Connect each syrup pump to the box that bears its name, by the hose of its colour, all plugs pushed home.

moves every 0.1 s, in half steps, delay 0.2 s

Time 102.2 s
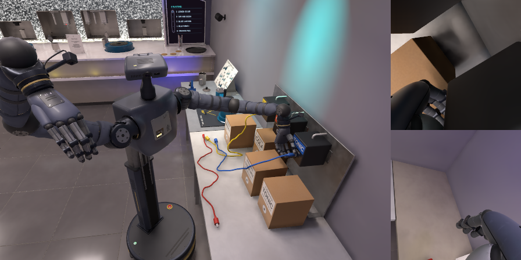C534 R428584355500600500581500441096t515488623i521606624m504606625r487607622l472604602e363594397 L623684462521544412510410457032t514477624i520431625m504429625r488430622l473431610e561661547

L488500495502494493500t501499500
L485502495503494492500t499498500
L483500496501494492500
L486500496501494492500t498498500
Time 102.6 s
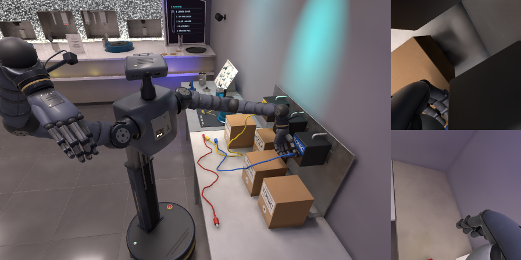C534 R428584355500600500581500441096t515488623i521606624m504606625r487607622l472604602e363594397 L622684461524543413508410457031t517478624i521432625m504432625r488431622l472429610e560661548

L489500496500496494500
hold
hold
hold
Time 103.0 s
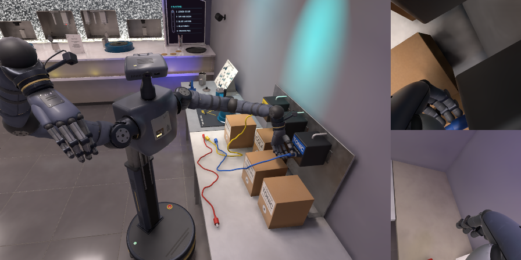C534 R428584355500600500581500441096t515488623i521606624m504606625r487607622l472604602e363594397 L619684460530543415505410457028t515475624i521432625m504432625r488431622l472429610e560662550

L500500500t500496500i500504500m500505500r500506500l500506500
hold
Li500504500m500505500r500506500
Lt500497500i500505500m500505500r500506500l500506500
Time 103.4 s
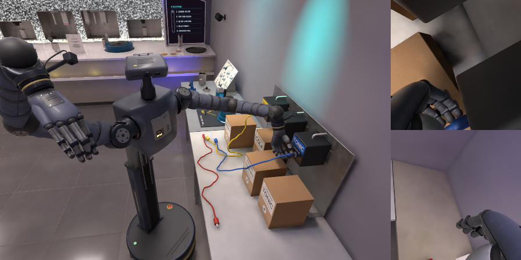C534 R428584355500600500581500441096t515488623i521606624m504606625r487607622l472604602e363594397 L619684460530542415505410457024t515473624i521434625m504434625r488433622l472432610e560662550

Lt500497500i500499500m500505500r500506500l500506500
Lt500497500i500499500m500505500r500506500l500506500
Lt500496500m500505500r500506499l501507499
L500498500500498500500t500496500m500500499r500506500l501507499
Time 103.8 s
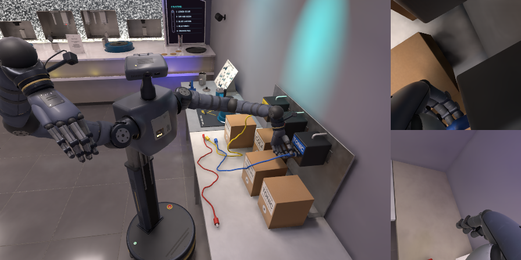C534 R428584355500600500581500441096t515488623i521606624m504606625r487607622l472604602e363594397 L619684460530543415505410457017t515469624i521436626m504440626r488441622l472439610e559662550

Lt500496500m500499499r500506500l501507499
Lt500496499i500503499m500502499r500500499l501500500
Lt501488496i499507498m500505499r500499499
Lt502481493i499511497m500508498
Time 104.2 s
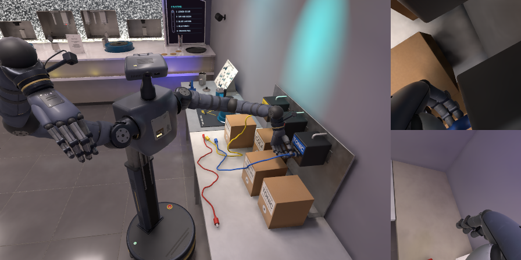C534 R428584355500600500581500441096t515488623i521606624m504606625r487607622l472604602e363594397 L619684460531543415505410457015t515467625i521435625m504441625r488446623l471444610e559662550

Lt502480492i499510497l501501499
Lt502481493m500507497r500501500
Li500510497
Ll501502500
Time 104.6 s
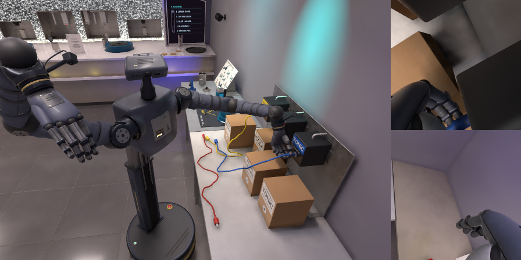C534 R428584355500600500581500441096t515488623i521606624m504606625r487607622l472604602e363594397 L619684460531543415505410457009t515464623i521438625m504443625r488444622l472442609e560662550

Lt502481493r500502500
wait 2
L503498503t502477491i499512496m501508497
L507498505t504469485i499517494m501510496
L510496505t504467484i499518493m501511495l501502499
L512496508l501503499
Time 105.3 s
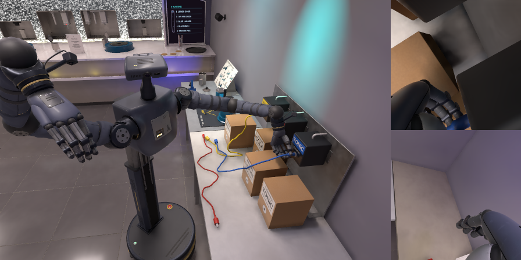C534 R428584355500600500581500441096t515488623i521606624m504606625r487607622l472604602e363594397 L619684460530543415505410457008t515464624i521438625m504444625r487445622l471442610e560662550

L516496510i499519493m501511495r500502499
L519498510t505467484l502503499
L521498508
L522498507
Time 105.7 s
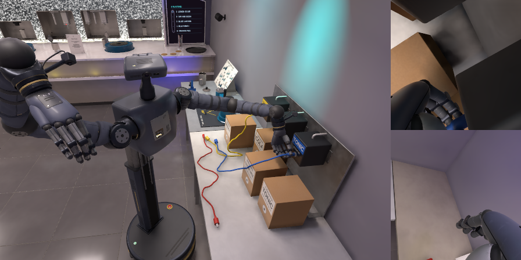C534 R427584355500600500581500441096t515488623i521606624m504606625r487607622l472604602e363594397 L620683460529543415505410456007t514463623i520438625m503444626r487446622l470442609e560662550

L524500506t506467483i501521492m502512494r501503499
L527502506
hold
L521498508e503488503
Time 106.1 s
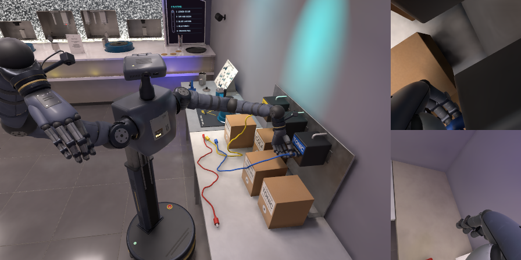C534 R427584355500600500581500441096t515488623i521606624m504606625r487607622l472604602e363594397 L620683460530543415505410456006t514462623i521437625m503444626r487446622l471443609e560662549

Le501490504
hold
Lm501513494r501506497
hold
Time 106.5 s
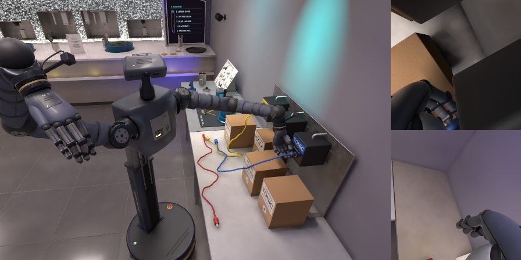C534 R427584355500600500581500441096t515488623i521606624m504606625r487607622l472604602e363594397 L621684460529543415505410456006t514462623i523438625m504444626r487446622l471442609e560661549

L519498510
L511498506
L504500504500498500500
L499500501
L496500501
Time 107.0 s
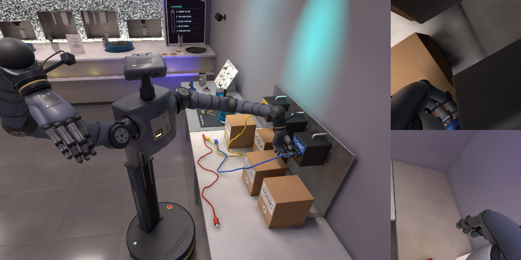C534 R427585355500600500581500441096t515488623i521606624m504606625r487607622l472604602e363594397 L621684460530543415505410456006t515462623i523438625m504445626r488446621l471443609e560661549

hold
hold
Lt504467484r500503498l502502500
Lt502477490i497514495m500505496r500499499l501498500
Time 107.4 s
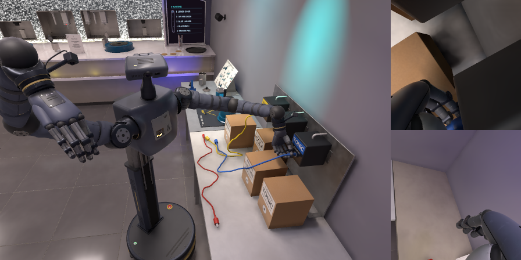C534 R429584355500600500581500442096t515488623i521606624m504606625r487607622l472604602e364594397 L620684460530543415505410457005t515463623i523439625m504446626r488447621l471443609e560661550

Lt500495498i498504499m500495499r500492500l500493500
L497498500t500509501i499496500m500488500r500488500l501491500
Lt500511501i499495500m500488500r500488500l501491500
Lt500512501i499495500m500489500l501492500
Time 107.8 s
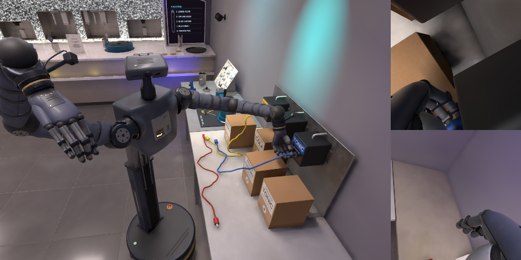C534 R429584355500600500581500442096t515488623i521606624m504606625r487607622l472604602e363594397 L621684460530543415505410456006t515463623i522438625m504445625r488444621l471440609e560661550

L497500500500502500500t500506500i499497500m500496500l501496500
L500500500t500501500i499499500l500499500
L500500503t500502500i500497500m500498500r500497500l500498500
L495496510t500505500i500494500m500495500r500494500l500495500
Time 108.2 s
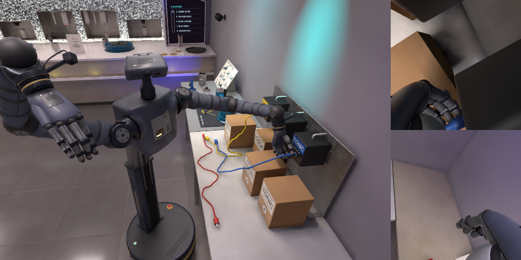C534 R428584355500600500581500441096t515488623i521606624m504606625r487607622l472604602e363594397 L620684460530543415505410456027t515474624i521433626m504432625r488432621l473430609e560661549

L488490516
L479484524t500504500i500497500
L467478526501504501500
L454470517506514500500
